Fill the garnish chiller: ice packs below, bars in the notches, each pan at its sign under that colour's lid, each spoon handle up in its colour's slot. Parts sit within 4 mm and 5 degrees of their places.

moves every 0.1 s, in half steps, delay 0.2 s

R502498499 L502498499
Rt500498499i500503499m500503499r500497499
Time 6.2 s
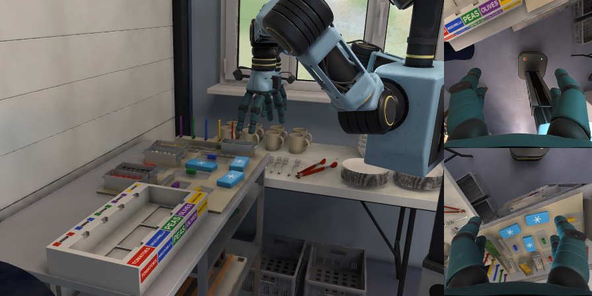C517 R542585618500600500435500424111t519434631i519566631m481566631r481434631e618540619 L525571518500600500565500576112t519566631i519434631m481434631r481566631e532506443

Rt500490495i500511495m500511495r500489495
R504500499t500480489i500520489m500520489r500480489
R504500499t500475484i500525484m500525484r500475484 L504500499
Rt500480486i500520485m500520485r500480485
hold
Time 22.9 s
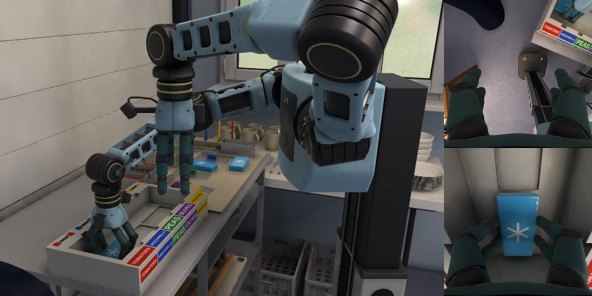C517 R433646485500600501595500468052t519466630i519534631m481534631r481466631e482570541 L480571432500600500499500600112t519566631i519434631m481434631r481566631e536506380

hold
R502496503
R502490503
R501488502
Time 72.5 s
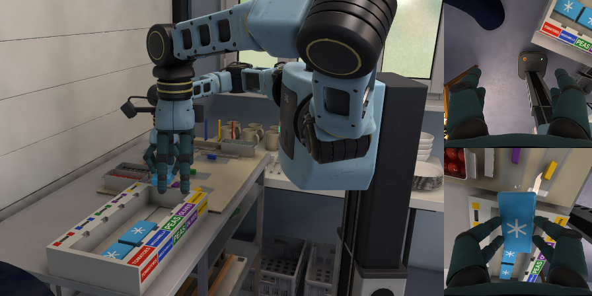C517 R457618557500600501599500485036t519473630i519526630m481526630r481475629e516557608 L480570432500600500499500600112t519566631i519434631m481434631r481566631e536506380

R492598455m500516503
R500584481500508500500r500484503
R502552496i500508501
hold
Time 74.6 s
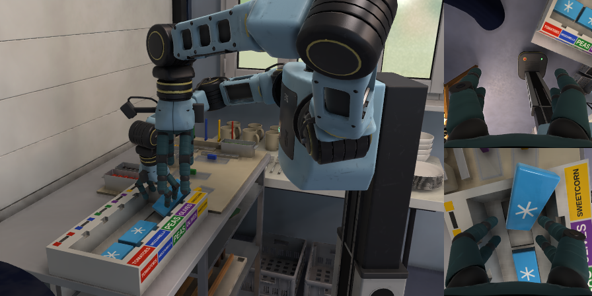C517 R455634544510594532586508449062t519461631i519539631m481539631r481461631e494566587 L480571432500600500499500600112t519566631i519434631m481434631r481566631e536506380

R506512494536524493500e463498433
R506512494534522494500e464494430
R505510497531520496500e471492438
R503506498525516498500e478494448
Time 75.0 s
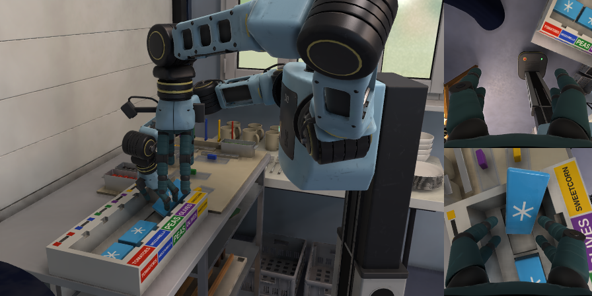C517 R456636543517587546580515442062t519461631i519539631m481539631r481461631e489567578 L480571432500600500499500600112t519566631i519434631m481434631r481566631e536506380

R504504499518512498500
R503504501512506500500e489494472
R503502501506504498500
hold
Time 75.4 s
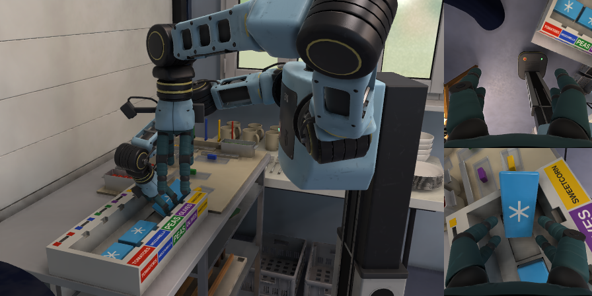C517 R456637543524579557575522437062t519461631i519539631m481539631r481461631e485566570 L480571432500600500499500600112t519566631i519434631m481434631r481566631e536505380

hold
hold
hold
hold
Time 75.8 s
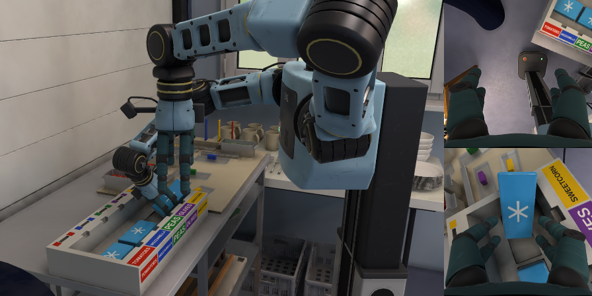C517 R456637543526577558574523437062t519461631i519539631m481539631r481461631e484565568 L480571432500600500499500600112t519566631i519434631m481434631r481566631e536505380

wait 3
R502500503
R503500505
hold
R502500503
hold
hold
Re497494495
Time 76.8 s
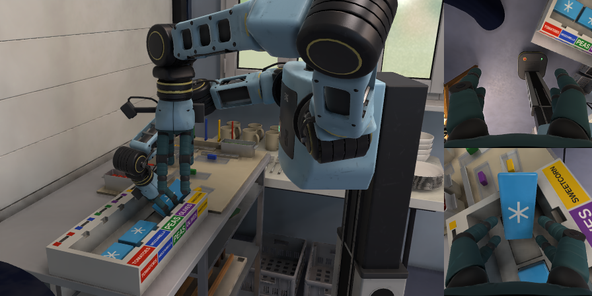C517 R456638543526577558574523437062t519461631i519539631m481539631r481461631e484565568 L480571432500600500499500600112t519566631i519434631m481434631r481566631e536505380

R502502503
R505508508e495488496
R509516513502498499500e496492498
R509522518504498499500e499498498
R509522518e500502500
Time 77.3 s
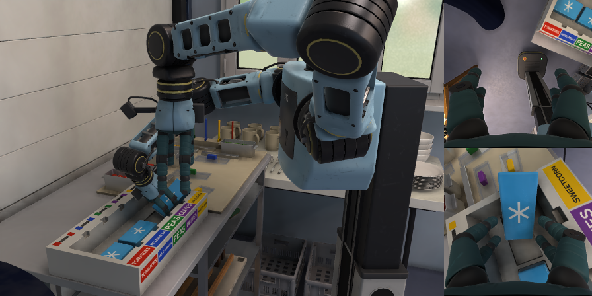C517 R456638544526577558574523437062t519461631i519539631m481539631r481461631e484564568 L480571432500600500499500600112t519566631i519434631m481434631r481566631e536505380

R507516514e502508499
R507510510e500502500
Re500502500
hold
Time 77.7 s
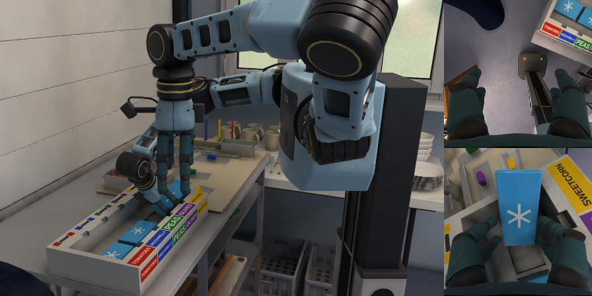C517 R457641546526576560574524438062t519461631i519539631m481539631r481461631e484564568 L480570432500600500499500600112t519566631i519434631m481434631r481566631e536506380

hold
hold
Rt500505500i500495500m500495500r500505500
hold
Rt500505500i500495500m500495500r500505500
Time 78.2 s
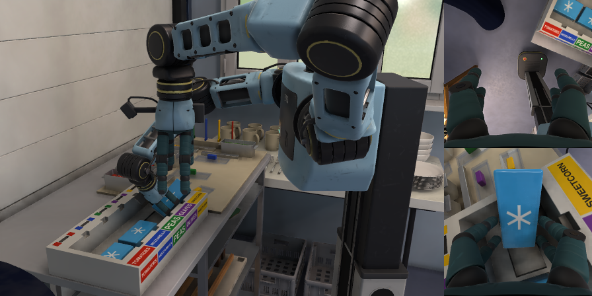C517 R458642547526576560574524438062t519461631i519539631m481539631r481461631e484564568 L480571432500600500499500600112t519566631i519434631m481434631r481566631e536506380

Ri500496500m500495500r500504500
Rt500513497i500479496m500479496r500521496
Rt500524494i500464489m500464489r500535489
Rt500527492i500460485m500460485r500540485
Rt500522495i500465489m500465489r500534489
R499496498t500519496i500470492m500470492r500530492
R497494495t500516497i500474493m500473493r500526493
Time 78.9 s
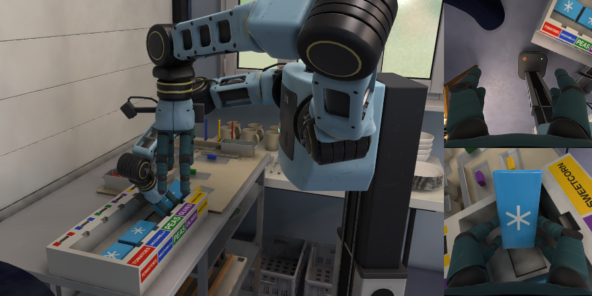C517 R458642547526576560574524438051t519467630i519534631m481534631r481467631e484564568 L480571432500600500499500600112t519566631i519434631m481434631r481566631e536506380

R494492494t500514498i500476495m500476495r500523495
Rt500513498i500478495m500478495r500521495
R498494497t500512498i500479496m500479496r500520496
hold
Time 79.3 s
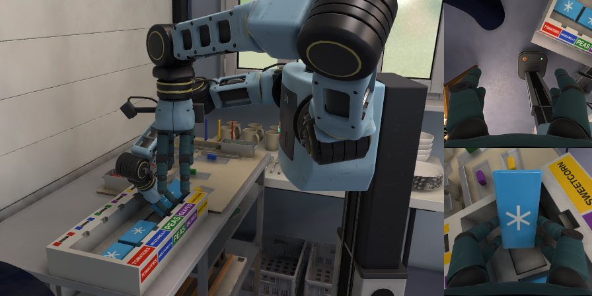C517 R457641546526576560574524438052t519466631i519535631m481535631r481466631e484564568 L480571432500600500499500600112t519566631i519434631m481434631r481566631e536506380

Ri500480496m500480496r500520496
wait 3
R501496497499496498500
R499496496498494497500
R497494492495490496500
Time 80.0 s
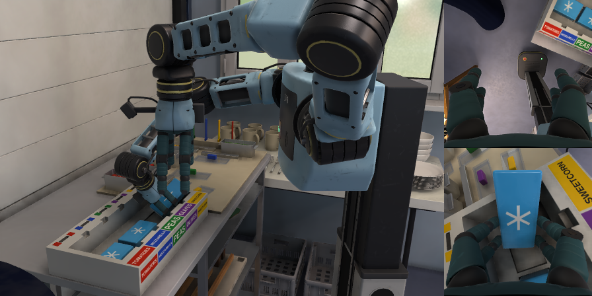C517 R456641546526576560574524438052t519466631i519535631m481535631r481466631e483564567 L480571432500600500499500600112t519566631i519434631m481434631r481566631e536506380

R498494489491486497500
R496494486489480498500
R495494484483476497500
R492494481479474497500
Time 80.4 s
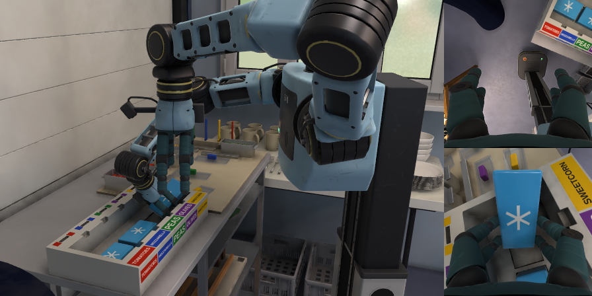C517 R456641544523577559578521441052t519466631i519535631m481535631r481466631e483564567 L480571432500600500499500600112t519566631i519434631m481434631r481566631e536506380

R491496482473472499500
R491496482468470499500
R492500484464472500500
R493502486458474501500
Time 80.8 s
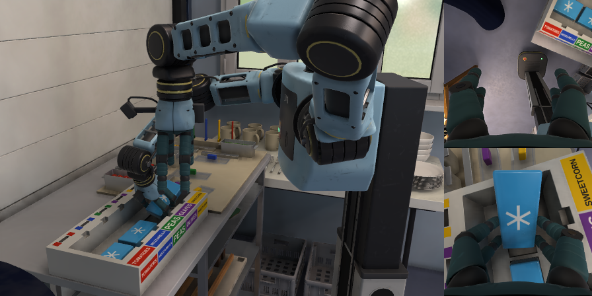C517 R454640541516584552586513451052t519466631i519535631m481535631r481466631e484562570 L480571432500600500499500600112t519566631i519434631m481434631r481566631e536506380

R493504490456478502500
R495506496453482505500
R497508499454486503500
R499510503457492504500
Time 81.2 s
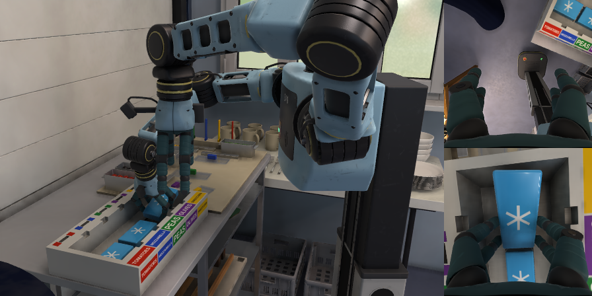C517 R452641539510594534593504462052t519466631i519535631m481535631r481466631e487561577 L480571432500600500499500600112t519566631i519434631m481434631r481566631e536506380

R501512504462496504500
R500512507467498505500
R502508506474498505500
R502506506479500504500
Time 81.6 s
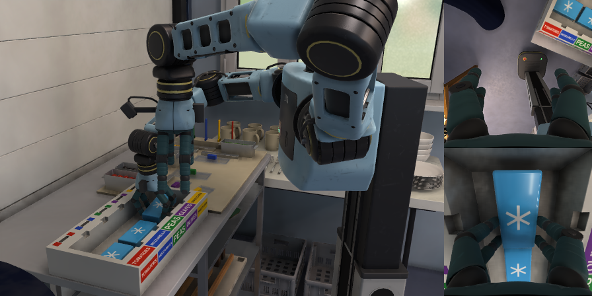C517 R452643538507599512594498467052t519466631i519535631m481535631r481466631e492561587 L480571432500600500499500600112t519566631i519434631m481434631r481566631e536506380

R502504503485500503500
hold
R503500501496500501500
hold
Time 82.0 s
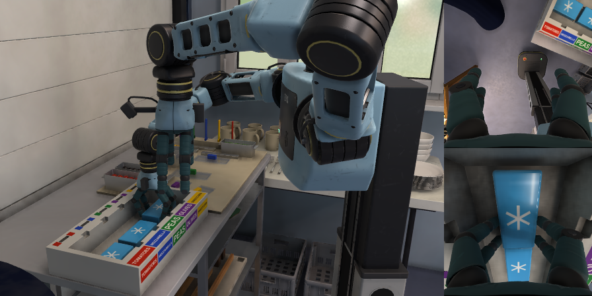C517 R452645539505600501594496467052t519466631i519535631m481535631r481466631e497562592 L480571432500600500499500600112t519566631i519434631m481434631r481566631e536506380

hold
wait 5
R503500501500502500500
hold
R503502501
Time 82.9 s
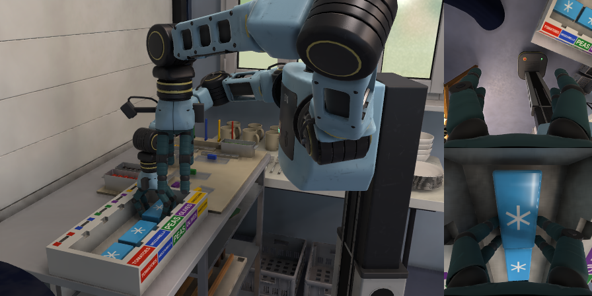C517 R452645539504600499594495467052t519466631i519535631m481535631r481466631e497563593 L480571432500600500499500600112t519566631i519434631m481434631r481566631e536506380

R501510502
R503516501
R503516501
R502510499
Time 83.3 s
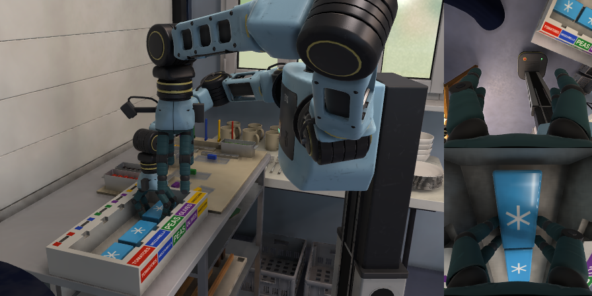C517 R452646539505600499594495467052t519466631i519535631m481535631r481466631e497563593 L480571432500600500499500600112t519566631i519434631m481434631r481566631e536506380

hold
hold
hold
R503502501t500509499i500485497m500485497r500515497
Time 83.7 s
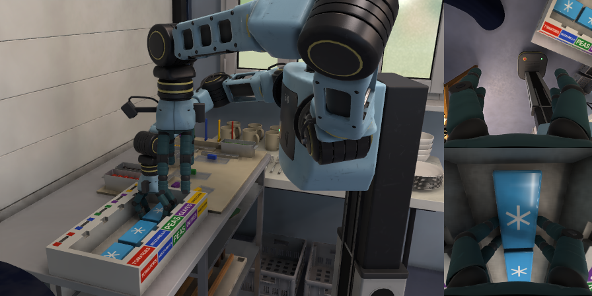C517 R452647539504600499594496467052t519466631i519535631m481535631r481466631e497564592 L481570432500600500499500600112t519566631i519434631m481434631r481566631e536506380

R503500501t500503500i500495500m500495500r500505500
Rt500499500i500501500m500501500r500499500
R503496501t500497500i500503500m500503500r500497500
R503476501t500496500i500503500m500503500r500496500
R501452502
R503426501i500501500m500501500
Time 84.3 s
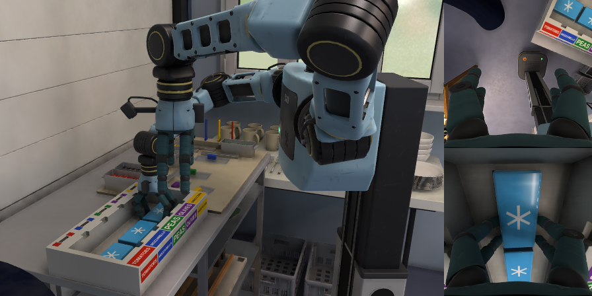C517 R452647539504600499594496467057t519464631i519537631m481538631r481465631e497564592 L480571432500600500499500600112t519566631i519434631m481434631r481566631e536506380

R503412501
R502416499
R503430501
R503454501e498476501
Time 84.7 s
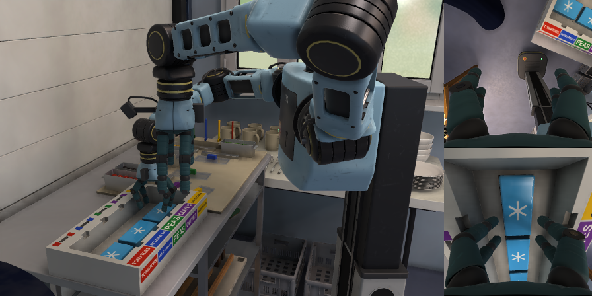C517 R452636539504600499594496467060t519462631i519539631m481539631r481462631e498560594 L480571432500600500499500600112t519566631i519434631m481434631r481566631e536506380

Re496482498
hold
hold
hold
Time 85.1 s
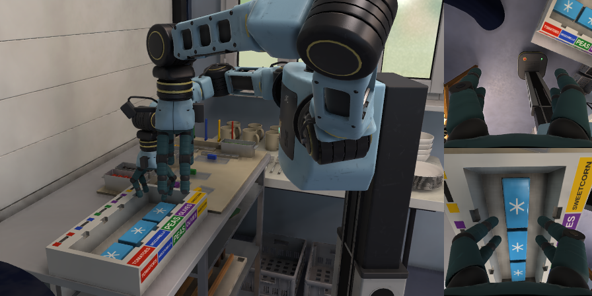C517 R452629539504600499594496467060t519462631i519539631m481539631r481462631e499556595 L480570432500600500499500600112t519566631i519434631m481434631r481566631e536506380

hold
B499498504
B496494516
B492488533
R504498502 B489482549
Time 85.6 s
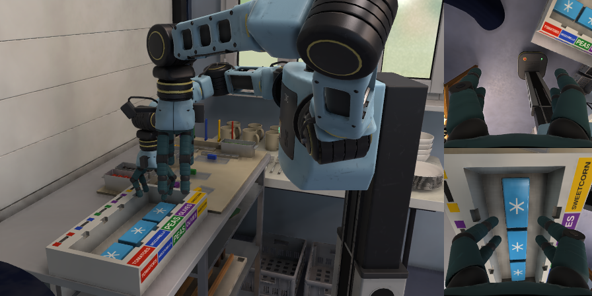C517 R452629539505600499594495467060t519462631i519539631m481539631r481462631e499556595 L481571432500600500498500600112t519566631i519434631m481434631r481566631e536506380

B487477560
B486474566
B485474567
B486476562
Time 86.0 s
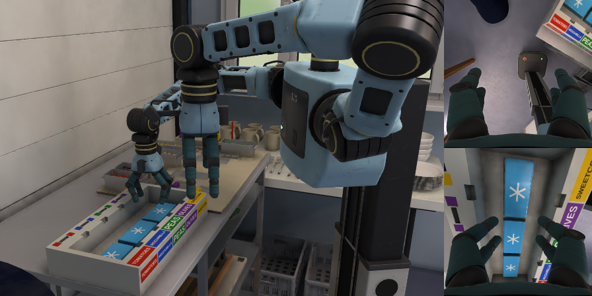C517 R450629530505600500598495480060t519462631i519539631m481539631r481462631e489556593 L493571428500600500485500599112t519566631i519434631m481434631r481566631e555506384

B488480553
B492485539
B495492523
hold
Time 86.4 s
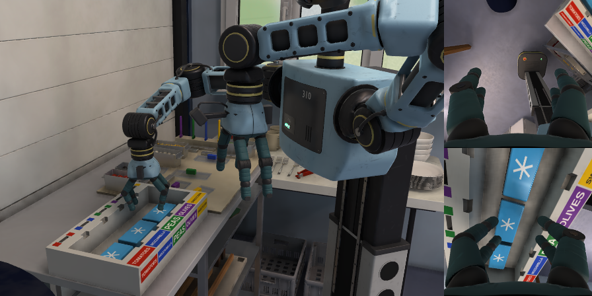C517 R450629519505600501600495498060t519462631i519539631m481539631r481462631e476556587 L511570427500600500467500594112t519566631i519434631m481434631r481566631e580506394

hold
hold
hold
hold
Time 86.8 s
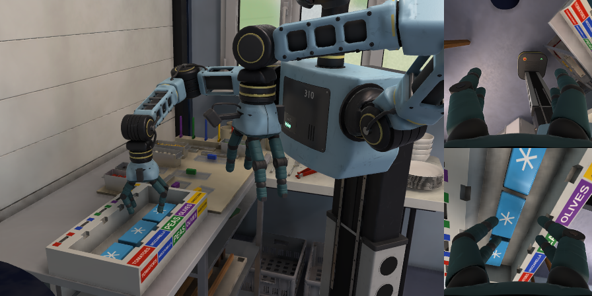C517 R450629516505600501600495502060t519462631i519539631m481539631r481462631e474556585 L514571426500600500463500593112t519566631i519434631m481434631r481566631e585506397

hold
hold
hold
hold
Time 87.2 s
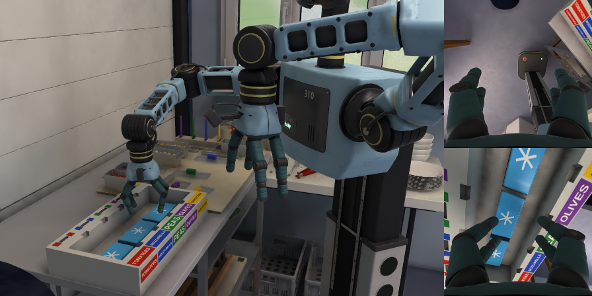C517 R450629516505600501600495502060t519462631i519539631m481539631r481462631e474556585 L515570426500600500463500593112t519566631i519434631m481434631r481566631e585506397

R497490521500502500500t500489500i500510500m500510500r500489500
R490482547499504503500t500477500i500522500m500522500r500477500
R480480582499508503500t500467496i500533496m500533496r500466496
R472486614499510506500t500464489i500537489m500537489r500462489
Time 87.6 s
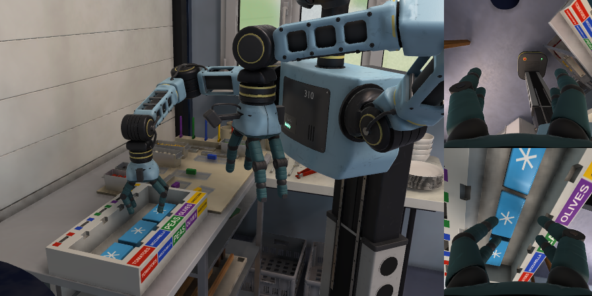C517 R450629517505600501600495502063t519460631i519540631m481540631r481461631e474556586 L515571426500600500463500593112t519566631i519434631m481434631r481566631e585506397

R466494634499514506500
R464498646499514506500
R462502647501514504500
R461502649502514503500i500503498
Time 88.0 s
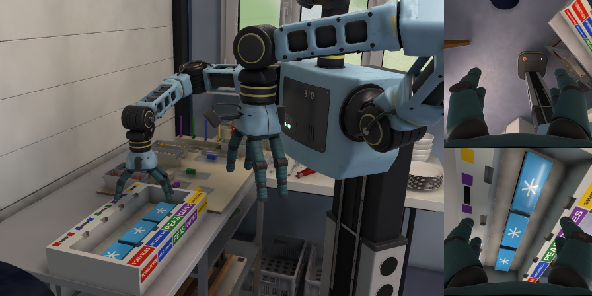C517 R446626532502600500600498497111t519421623i519576625m481577625r481423624e481554597 L515570426500600500463500593112t519566631i519434631m481434631r481566631e585506397

R461502649502514503500
R463502648501514502500
R463502648501514502500
R462502647503516501500
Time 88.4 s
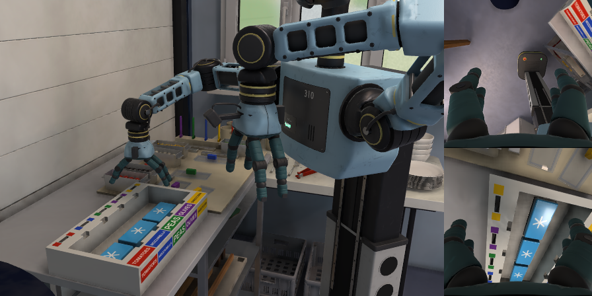C517 R439627555500600499599500489111t519417620i519583621m481583621r481417621e491554609 L515570426500600500463500593112t519566631i519434631m481434631r481566631e585506397

R462502647503516501500
R462504647503514501500
R463506644501514502500
R465510640501514502500
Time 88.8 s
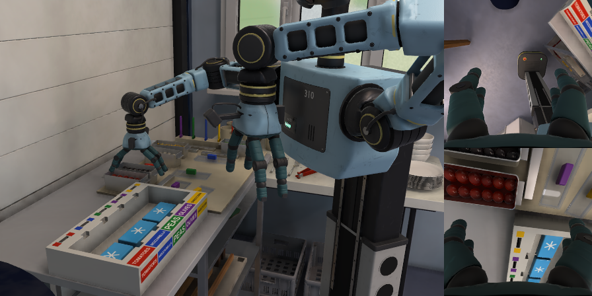C517 R433628579500600500598500481111t519416620i519583621m481583621r481417620e498554615 L515570427500600500463500593112t519566631i519434631m481434631r481566631e585506397

R468516626501514502500
R472520607
R479526578503508501500
R486528552
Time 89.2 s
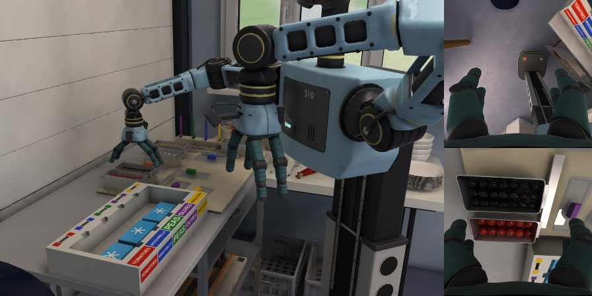C517 R427629601500600499597499474111t519416620i519583621m481583621r481417620e499554616 L515570427500600500463500593112t519566631i519434631m481434631r481566631e585506397

R494522528
R499512513501502502500
hold
R502500499
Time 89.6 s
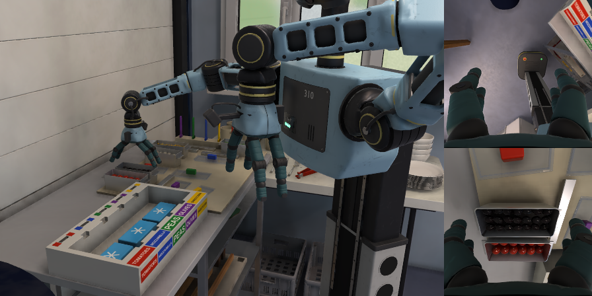C517 R424634612501600500596499471111t519416620i519583621m481583621r481417620e497556614 L514570427500600500463500593112t519566631i519434631m481434631r481566631e585506397

hold
hold
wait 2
R503498498
R504496495
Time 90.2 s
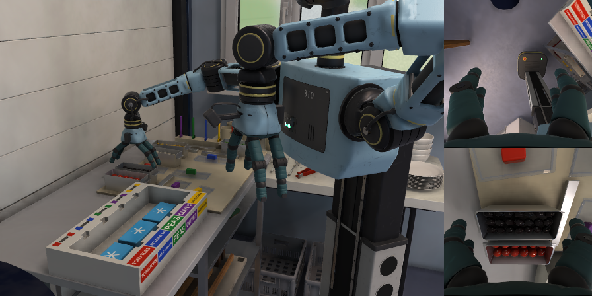C517 R423634612500600500595500470111t519416620i519583621m481583621r481417620e496556614 L514570427500600500463500593112t519566631i519434631m481434631r481566631e585506397

hold
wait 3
R506500501
R507500503
R507502503
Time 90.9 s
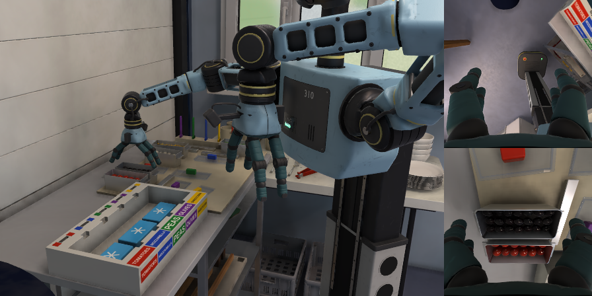C517 R423634612500600500595500470111t519416620i519583621m481583621r481417620e497556614 L514570427500600500463500593112t519566631i519434631m481434631r481566631e585506397

R504504502
R503512501
R502520499
R502526499
